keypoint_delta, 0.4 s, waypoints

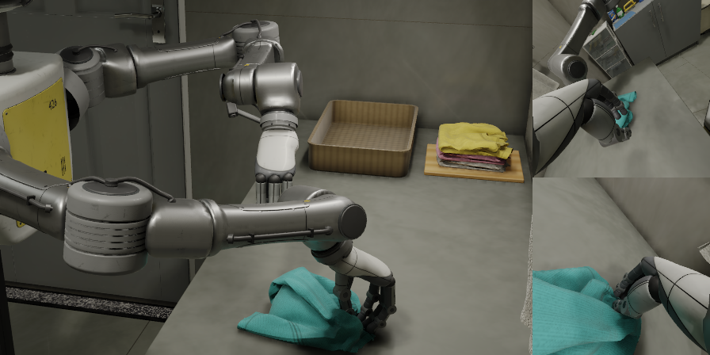R 151 709 1110, -5 100 -1, 97 5 26, 3, tips 17 39 134, 25 58 136, 6 59 135, -11 61 131. L 4 593 1255, 0 100 0, 3 0 100, 26, tips 15 -30 134, 24 -72 135, 6 -72 135, -11 -73 131. Base. Camera 726, 0 38 92, 100 0 0

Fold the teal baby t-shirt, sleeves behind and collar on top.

R498501499503500501494499498t501506500i499493500m500495500r500492500 L500500500501500505501500496t500501500i500500500m500499500r500500500 B500500500
